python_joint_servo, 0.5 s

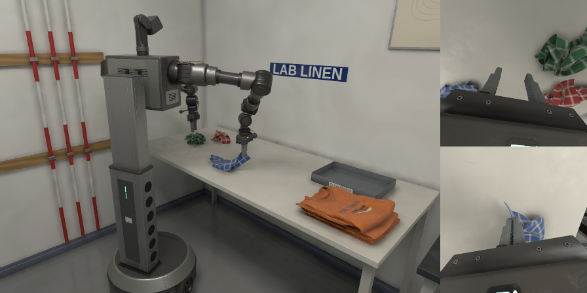R joints 80 78 -125 115 -48 -20 46, 302 -498 115, 2 -1 -100, -97 26 -2, 2. L joints 81 -7 -110 67 -66 0 86, 518 -32 151, -1 -5 -100, 98 19 -2, 50. Torso joints 902. Base. Camera -1297 -1079 736, 86 40 -32, 42 -91 1
right.servo_j([1.399, 1.356, -2.183, 2.006, -0.842, -0.354, 0.795])
right.gripper.move(0.002)
left.servo_j([1.417, -0.119, -1.920, 1.176, -1.156, 0.002, 1.509])
left.gripper.move(0.050)
torso.move(0.902)
base.move(0.000, 0.000, 0.000)

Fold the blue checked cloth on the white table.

right.servo_j([1.291, 1.329, -2.203, 1.891, -0.701, -0.319, 0.710])
right.gripper.move(0.000)
left.servo_j([1.404, -0.202, -1.954, 1.046, -1.183, 0.029, 1.497])
